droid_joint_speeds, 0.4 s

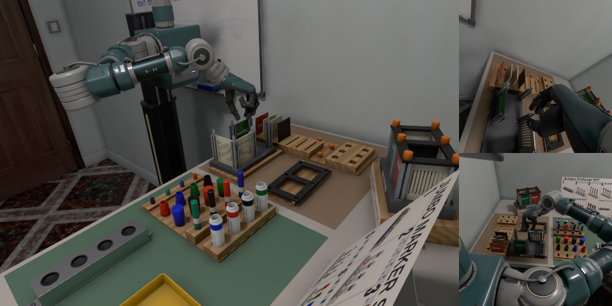R joints 85 58 -77 116 93 -60 -5, 487 -84 169, 3 2 -100, 47 88 3, 15, tips 15 32 125, 24 61 125, 7 62 125, -10 41 65, -22 38 59. Torso joints 647. Base. Camera 1071 -715 490, -64 62 -46, 72 69 -8

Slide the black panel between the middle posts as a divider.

[0.09, -0.35, -0.11, 0.13, -0.76, -0.16, 1.31, 0.85, 0.000, 0.000, 0.000, 0.000, 0.000, 0.000, 0.000, 0.000, 0.000, 0.000, -0.003, 0.003, 0.000, 0.000, 0.000, 0.000, 0.000, 0.000, 0.000]
